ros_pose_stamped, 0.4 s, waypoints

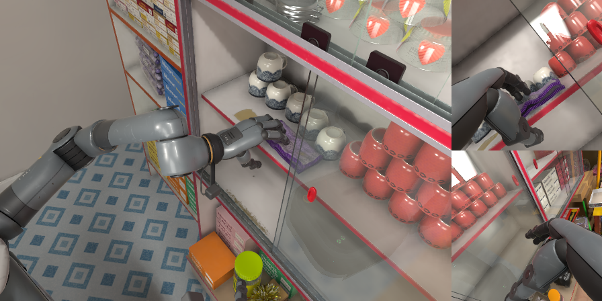R 368 -335 968, 85 21 -48, 15 -98 -15, 96, tips 17 -13 122, 29 106 124, 6 107 125, -18 107 121. L 630 -144 1004, 63 -25 -74, -68 28 -67, 65, tips 17 -6 123, 27 -87 125, 6 -88 125, -16 -88 121. Camera 163 -406 1569, 52 44 -73, 64 -77 0
right_pose: {position: {x: 0.3679, y: -0.3352, z: 0.9679}, orientation: {x: -0.859, y: -0.027, z: -0.500, w: 0.105}}
right_gripper: {position: 0.0960}
right_thumb: {thumb_x: 0.0168, thumb_y: -0.0127, thumb_z: 0.1219}
right_index: {index_x: 0.0291, index_y: 0.1059, index_z: 0.1235}
right_middle: {middle_x: 0.0056, middle_y: 0.1070, middle_z: 0.1246}
right_ring: {ring_x: -0.0180, ring_y: 0.1068, ring_z: 0.1211}
left_pose: {position: {x: 0.6296, y: -0.1444, z: 1.0039}, orientation: {x: -0.520, y: 0.774, z: -0.297, w: 0.205}}
left_gripper: {position: 0.0654}
left_thumb: {thumb_x: 0.0169, thumb_y: -0.0058, thumb_z: 0.1232}
left_index: {index_x: 0.0272, index_y: -0.0874, index_z: 0.1252}
left_middle: {middle_x: 0.0056, middle_y: -0.0879, middle_z: 0.1246}
left_ring: {ring_x: -0.0163, ring_y: -0.0880, ring_z: 0.1210}

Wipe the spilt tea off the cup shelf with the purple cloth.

right_pose: {position: {x: 0.3678, y: -0.3348, z: 0.9680}, orientation: {x: -0.859, y: -0.028, z: -0.500, w: 0.105}}
left_pose: {position: {x: 0.6402, y: -0.1507, z: 0.9824}, orientation: {x: -0.515, y: 0.776, z: -0.303, w: 0.203}}
left_gripper: {position: 0.0655}
left_thumb: {thumb_x: 0.0169, thumb_y: -0.0057, thumb_z: 0.1232}
left_index: {index_x: 0.0271, index_y: -0.0876, index_z: 0.1252}
left_middle: {middle_x: 0.0056, middle_y: -0.0874, middle_z: 0.1246}
left_ring: {ring_x: -0.0163, ring_y: -0.0879, ring_z: 0.1210}
